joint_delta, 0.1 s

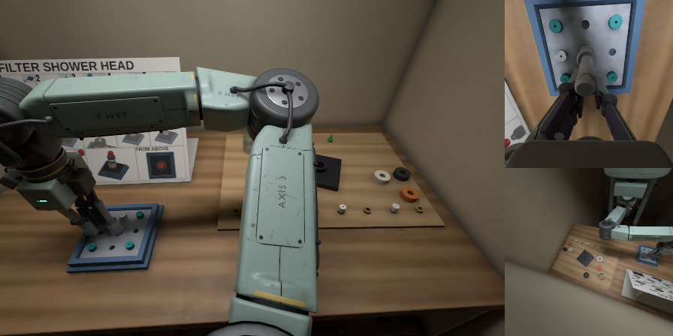R joints 16 109 -78 114 -67 92 13, 526 297 58, 0 0 -100, -100 5 0, 13. Torso joints 590. Base. Head -3 43. Camera 239 -4 464, 72 -4 -69, -5 -100 0

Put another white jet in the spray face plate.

R502499499503498498500497
